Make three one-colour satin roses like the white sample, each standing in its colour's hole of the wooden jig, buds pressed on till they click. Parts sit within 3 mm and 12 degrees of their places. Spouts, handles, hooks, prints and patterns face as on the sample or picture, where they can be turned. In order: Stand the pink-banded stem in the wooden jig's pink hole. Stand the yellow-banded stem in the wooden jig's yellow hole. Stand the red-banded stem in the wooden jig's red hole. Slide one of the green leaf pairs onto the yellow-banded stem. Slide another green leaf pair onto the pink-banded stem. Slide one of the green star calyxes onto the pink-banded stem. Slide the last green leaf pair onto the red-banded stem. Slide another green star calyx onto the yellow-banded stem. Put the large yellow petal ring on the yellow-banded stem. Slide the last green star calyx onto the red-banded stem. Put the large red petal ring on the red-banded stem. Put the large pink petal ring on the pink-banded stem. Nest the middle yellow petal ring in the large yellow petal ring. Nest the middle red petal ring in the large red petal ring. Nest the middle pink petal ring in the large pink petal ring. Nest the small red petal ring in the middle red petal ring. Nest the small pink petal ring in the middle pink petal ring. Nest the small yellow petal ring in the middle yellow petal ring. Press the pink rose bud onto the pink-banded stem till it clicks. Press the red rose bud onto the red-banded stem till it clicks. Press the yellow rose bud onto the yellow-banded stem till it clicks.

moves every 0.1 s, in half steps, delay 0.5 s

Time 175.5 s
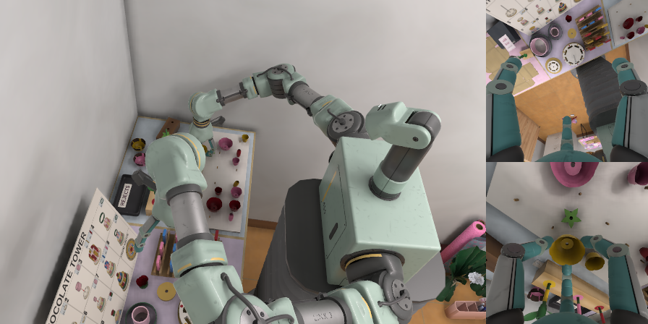C551 R489806503500600500511500401048t500468647i528516647m472516647e555720509 L486693353500600500503500600142t500582647i571459647m429459647e514646289

R438386483499542498500
R430392482499540498500
R424400481500536500500
R425408483502532499500
R435422483500526500500
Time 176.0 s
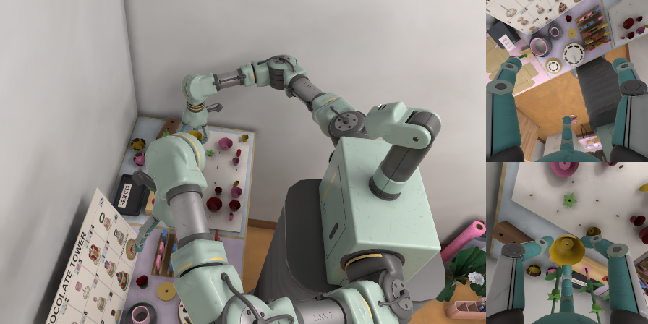C551 R482783501499600500488500401048t500468647i528516647m472516647e551711510 L486693353500600500503500600142t500582647i571459647m429459647e514646289

R447438485500518500500
R465460489
R477480492
hold
hold
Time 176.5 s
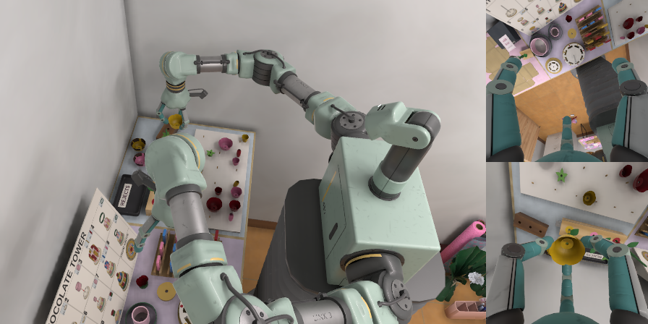C551 R467763498500600500463500407048t500468647i528516647m472516647e539705505 L486693353500600500503500600142t500582647i571459647m429459647e514646289

R500498497501500502500
R502498496
hold
hold
hold
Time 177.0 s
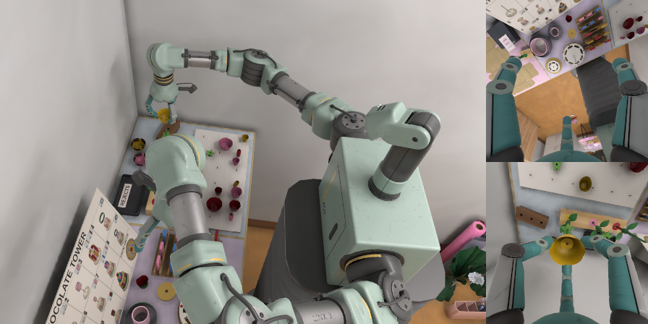C551 R460757497500600500458500409048t500468647i528516647m472516647e531701499 L486693353500600500503500600142t500582647i571459647m429459647e514646289

R503500498
R503508498
R503522498
R502536496
R502540496
R502538496
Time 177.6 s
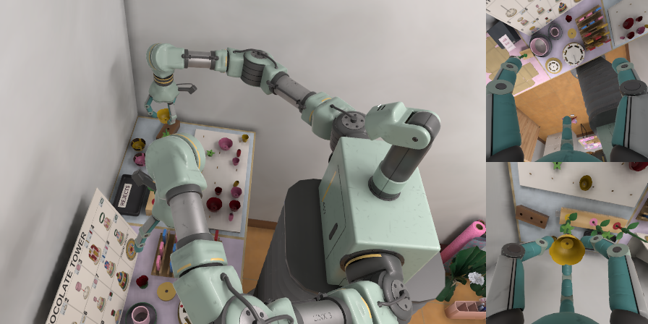C551 R459757497500600500458500409048t500468647i528516647m472516647e531701499 L486693353500600500503500600142t500582647i571459647m429459647e514646289

R503530498
R503524498e491508492
R503522498
R500524497
R500526497
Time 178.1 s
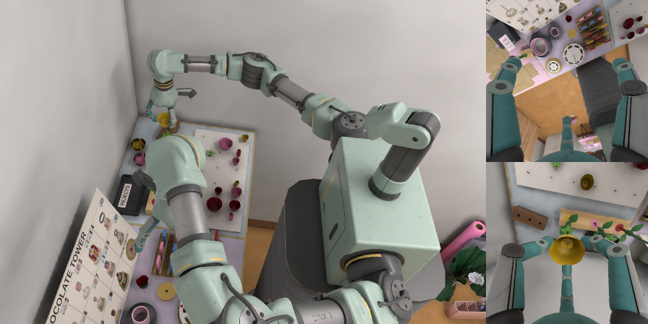C551 R459763497500600500458500409048t500468647i528516647m472516647e531704498 L486693353500600500503500600142t500582647i571459647m429459647e514646289

R498526497
R499518498
R499510498
R500502497
hold
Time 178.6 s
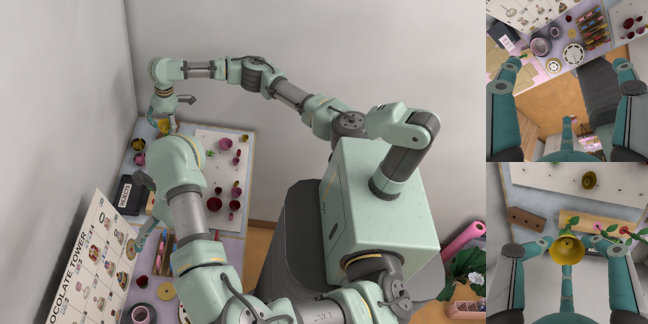C551 R459771497500600500458500409048t500468647i528516647m472516647e530707497 L486693353500600500503500600142t500582647i571459647m429459647e514646289

hold
hold
hold
Rt500502500i497499499m503498499
Rt500501500i499500500m501499500
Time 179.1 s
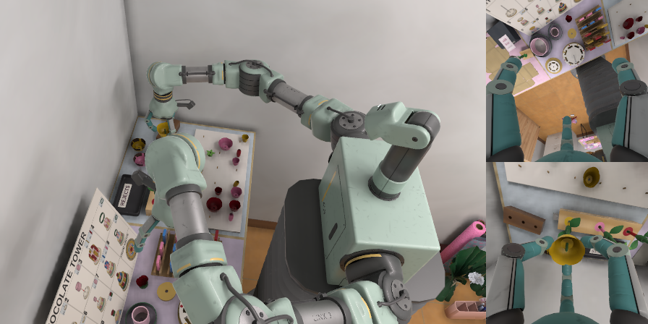C551 R458775497500600500458500409048t500468647i528516647m472516647e530709496 L486693353500600500503500600142t500582647i571459647m429459647e514646289

Rt500499500i501500500m499500500
Rt500498500i502501500m498501500
Rt500496500i503502500m497502500
Rt500496500i504502500m496502500
Rt500496500i504502500m496502500
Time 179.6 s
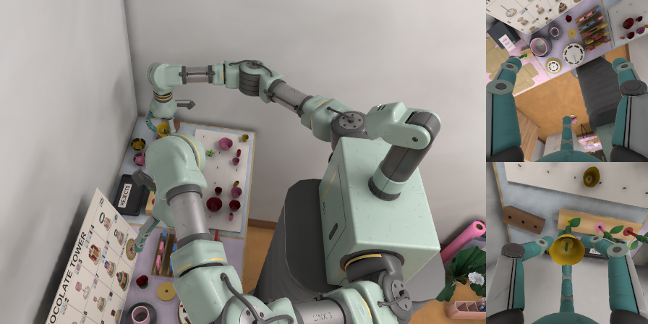C551 R458775497500600500458500409049t500468647i528516647m472516647e530709496 L486693353500600500503500600142t500582647i571459647m429459647e514646289

Rm498502500
hold
hold
hold
R503494498
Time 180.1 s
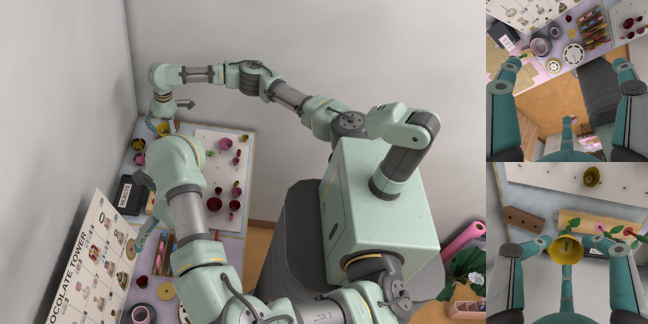C551 R458775497500600500458500409057t500463647i531518647m468518647e530709496 L486693353500600500503500600142t500582647i571459647m429459647e514646289

R503490498
R503482498
R504474499t500505500i496497500m504497500
R506464498t500509500i493496500m507496500
R511456502t500505499i495497499m505497499
R529454506500498500500t500503500i497498500
R552458514500496500500t500505500i495497500m505497500
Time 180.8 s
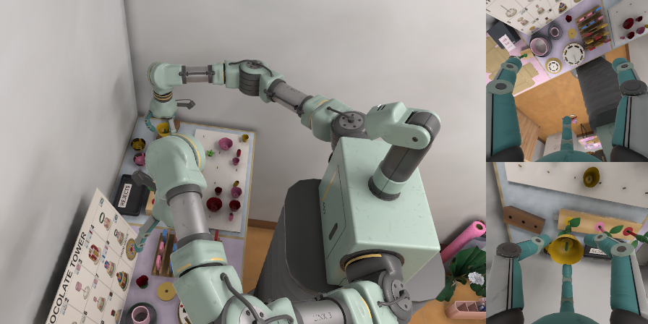C551 R458774497500600500458500409061t500462647i533519647m467519647e530709496 L486693353500600500503500600142t500582647i571459647m429459647e514646289

R580480521500494500500t500505500m504498500
R602504527500494500500m504498500
R615530532500492500500t500504499i495497499m504498499
R618544532499490498500t500501500i499500500m501499500
R614560530499488498500
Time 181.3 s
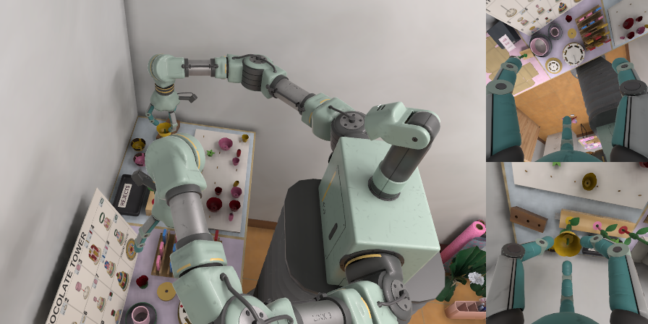C551 R461767498500600500458500409048t500468647i528516647m472516646e531705498 L486693353500600500503500600142t500582647i571459647m429459647e514646289

R603574526499488498500t500499500
R587592520500488500500t500499500
R566604516500490500500
R545608511500492500500
R529600506500494500500
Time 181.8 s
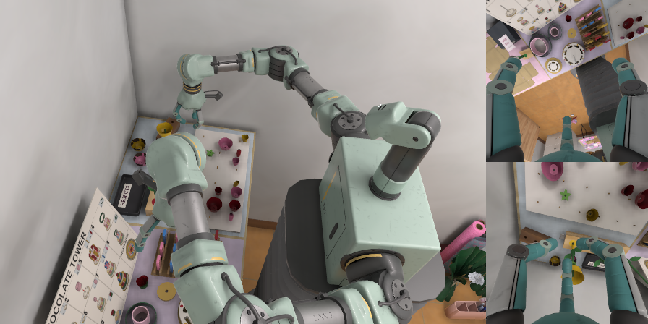C551 R486772505500600500465500406036t500474646i522513647m477513646e556705513 L486693353500600500503500600142t500582647i571459647m429459647e514646289

R516580501
R509558498
R503534498
R503516498
hold
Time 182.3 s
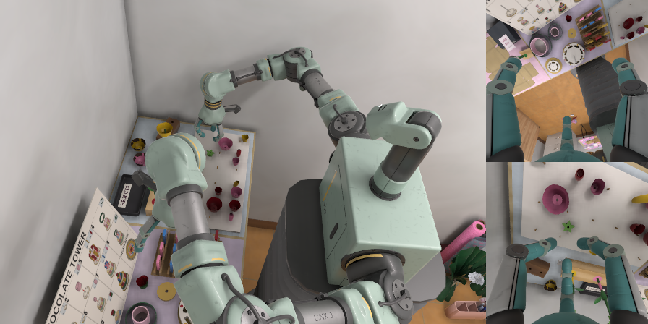C551 R499792509500600500471500404037t500473646i523514647m477513646e565708516 L486693353500600500503500600142t500582647i571459647m429459647e514646289

hold
R502496499
hold
hold
hold
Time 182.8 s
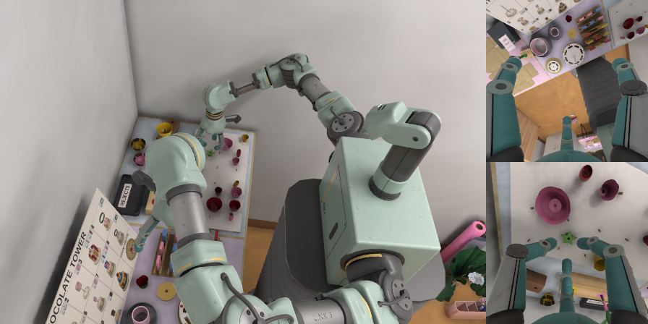C551 R500803509500600500472500404037t500473646i523514647m477513646e564713514 L486693353500600500503500600142t500582647i571459647m429459647e514646289

hold
R500496497
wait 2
R500498497
R500504497
R500520497
R502536499
R502546499e478524487
R502546499
R500536497
R503526498
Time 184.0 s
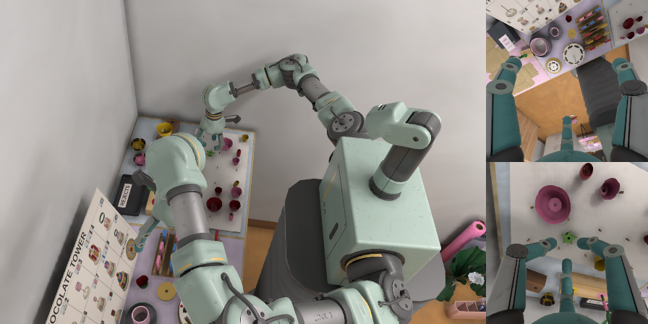C551 R500804509500600500472500404037t500473646i523514647m477513646e564714514 L486693353500600500503500600142t500582647i571459647m429459647e514646289

R503516498
R503508498
hold
hold
hold
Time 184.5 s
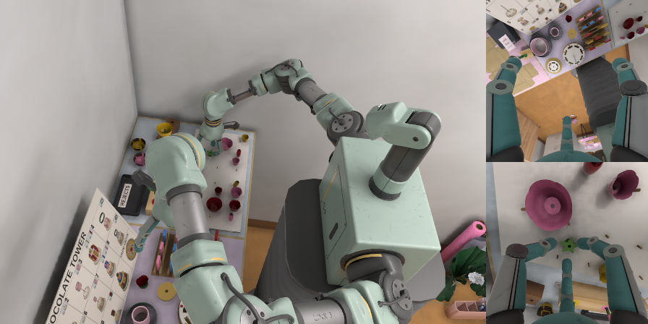C551 R499813509500600500472500404037t500473646i523514647m477513646e561718512 L486693353500600500503500600142t500582647i571459647m429459647e514646289

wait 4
R502498499
Rt500504500i496497500m503498500
Rt500505500m504498500
Ri495497500m504498500
Rt500505500i495497500m504498500
Rt500505500i495497500m504498500
Ri495497500m504498500
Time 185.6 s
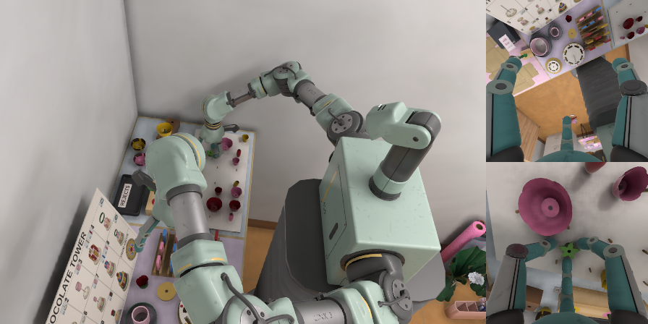C551 R500816509500600500472500404037t500473646i523514647m477513646e560720511 L486693353500600500503500600142t500582647i571459647m429459647e514646289

Rt500501499i498499498m502499499
Rt500503498i495497497m505497497
Ri496498497
Rm504497498
hold
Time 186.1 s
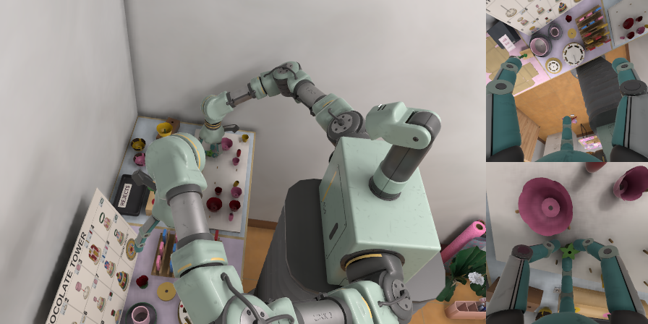C551 R500816509500600500472500404025t500480647i517510647m481511647e560720511 L486693353500600500503500600142t500582647i571459647m429459647e514646289

hold
R503494498
R503490498
R503482498
R500474497
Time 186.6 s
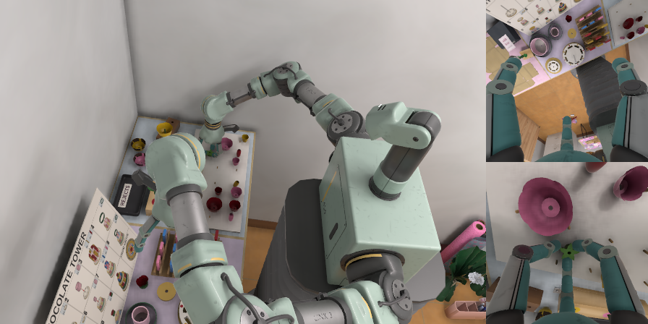C551 R500816509500600500472500404023t500480646i516509646m482511646e560720511 L486693353500600500503500600142t500582647i571459647m429459647e514646289

R499462496
R496452491
R487442475
R476436458
R461430437
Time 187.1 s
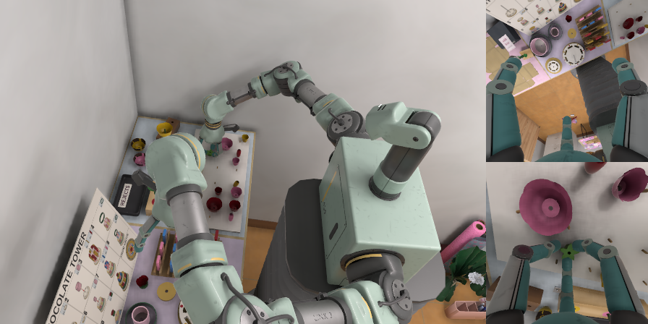C551 R500814509500600500472500404023t500480646i516509646m482511646e561718512 L486693353500600500503500600142t500582647i571459647m429459647e514646289

R450426422500502500500
R444424410
R440424405500504500500
R439424403i497499499m503496498
R438424402500504500500
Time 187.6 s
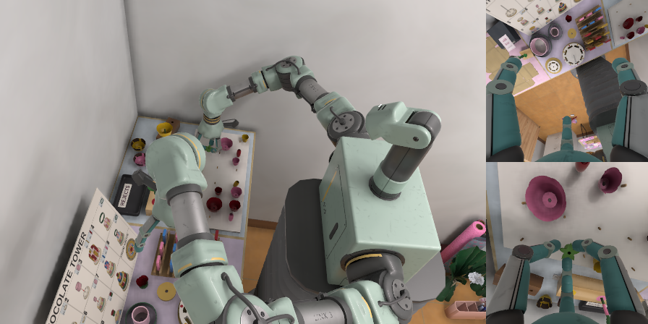C551 R498805506500600500472500404023t500480646i516509646m482511646e561715513 L486693353500600500503500600142t500582647i571459647m429459647e514646289

R441426402
R439426401
R441426402500502500500
R439426403500504500500
R440428405
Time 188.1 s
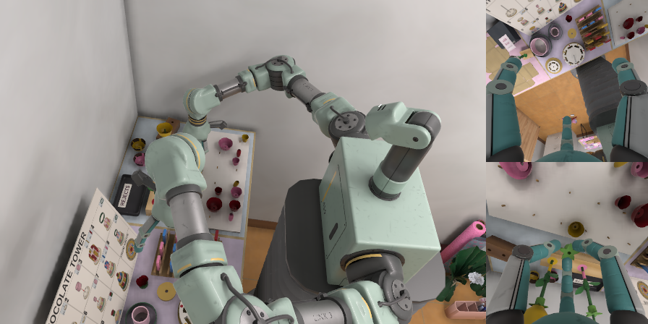C551 R485789487500600500470500404023t500480646i516509646m482510646e551713509 L486693353500600500503500600142t500582647i571459647m429459647e514646289

R443432408
R450440418i498498500m504498499
R459452431500502500500
R472470451
R484486467
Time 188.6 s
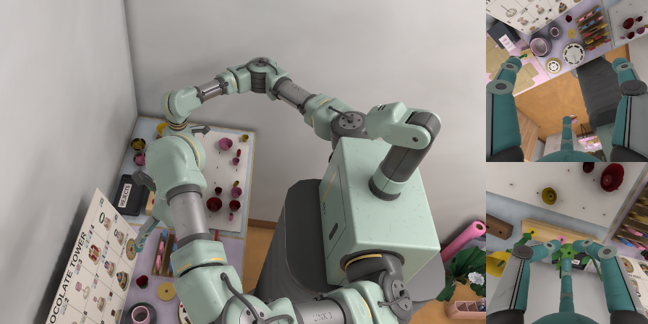C551 R471774466500600500469500405023t500480646i516510646m481510646e534709500 L486693353500600500503500600142t500582647i571459647m429459647e514646289

R493496483
hold
hold
hold
R503498498
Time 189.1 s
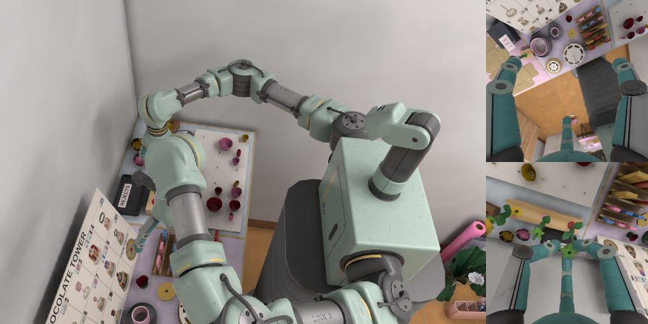C551 R460762449500600500467500406024t500480646i516509647m482510646e520703488 L486693353500600500503500600142t500582647i571459647m429459647e514646289

hold
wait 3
R504498499
hold
hold
hold
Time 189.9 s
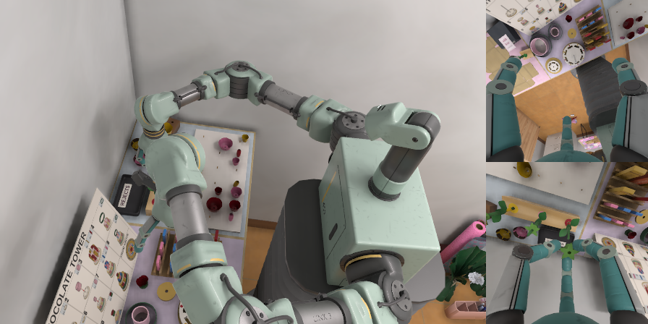C551 R459762447500600500467500406024t500480646i516509647m482510646e519703486 L486693353500600500503500600142t500582647i571459647m429459647e514646289

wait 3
R502500499
R502504499
R502514499
R502524499
R502530499
R500532497
R502522499
R502512499
hold
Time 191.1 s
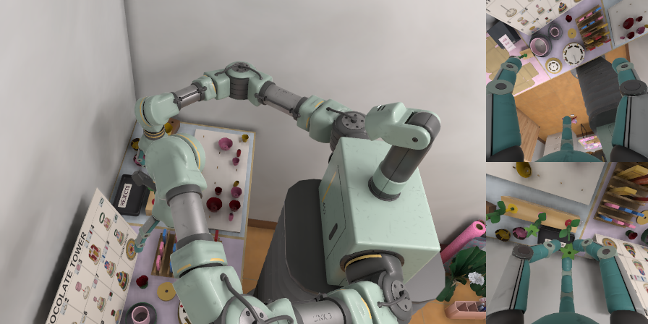C551 R459765448500600500467500406024t500480646i516509647m482510646e519704486 L486693353500600500503500600142t500582647i571459647m429459647e514646289

hold
hold
R503500498
R503502498
R503508498
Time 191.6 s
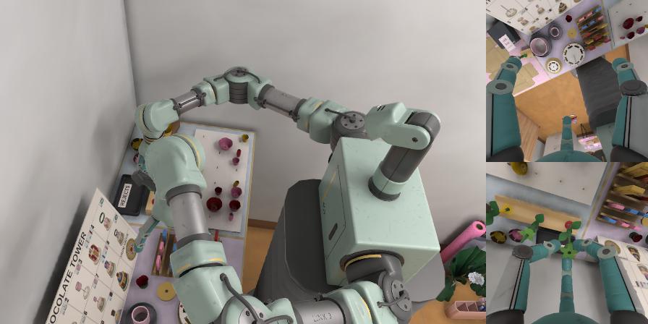C551 R459770448500600500467500406024t500480646i516509647m482510646e519708485 L486693353500600500503500600142t500582647i571459647m429459647e514646289

R502512499
R500518497
R500524497i497498498m505497498
R502530496
R500534497
R500530497
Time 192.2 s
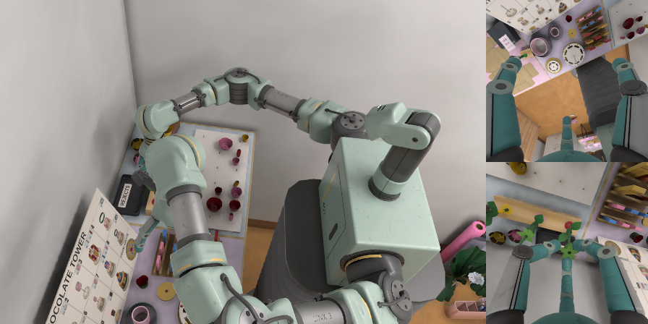C551 R459771447500600500467500406024t500480646i516509647m482510646e519708485 L486693353500600500503500600142t500582647i571459647m429459647e514646289

R500526497
R502516496
R502508496
R503502498
hold
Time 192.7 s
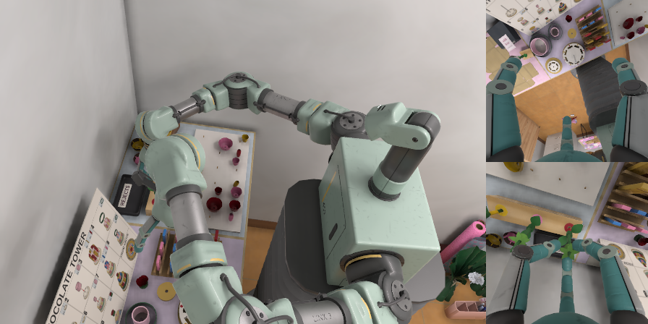C551 R458778447500600500467500406023t500480646i516509646m482510646e519712484 L486693353500600500503500600142t500582647i571459647m429459647e514646289

hold
hold
Rt500501499i499499499m502498499
R502496499t500499500i499500500m501500500
Rt500499500i501501500m499501500
